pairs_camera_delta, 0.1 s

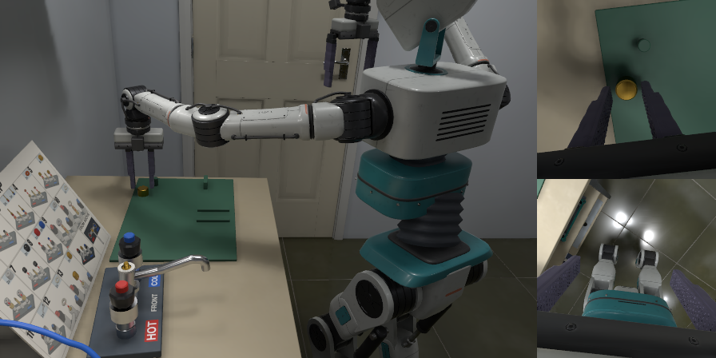R 224 -279 1312, -6 89 45, 86 -18 48, 128. L -369 13 1359, -6 89 45, 99 -1 14, 42. Base. Camera 685, 6 -89 -45

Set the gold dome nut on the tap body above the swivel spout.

R: position x=+0 y=+0 z=+0 | L: position x=-1 y=+13 z=+7 rotation rx=+0.0 ry=+0.0 rz=+0.0
